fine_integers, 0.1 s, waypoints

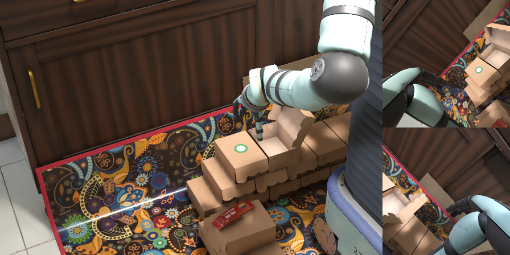R 335 50 469, -2 0 -100, 100 0 -2, 81, tips 13 -10 103, 18 89 104, 3 90 105. L 244 381 464, -2 0 -100, -100 0 2, 81, tips 13 10 103, 18 -89 104, 3 -89 105. Camera -778 946 1397, 72 -29 -62, -41 -91 -5
33495,5013,46894,-22136,-22122,208,8060,1259,-1033,10330,1784,8897,10428,338,8962,10529,24368,38128,46420,22108,-22126,-208,8060,1267,1025,10333,1784,-8897,10428,346,-8946,10526

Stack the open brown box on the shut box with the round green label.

33570,5002,44999,-22221,-22212,34,8060,1258,-1031,10331,1784,8896,10429,337,8961,10529,24392,38131,44556,22200,-22209,3,8060,1267,1024,10334,1784,-8896,10429,346,-8945,10527
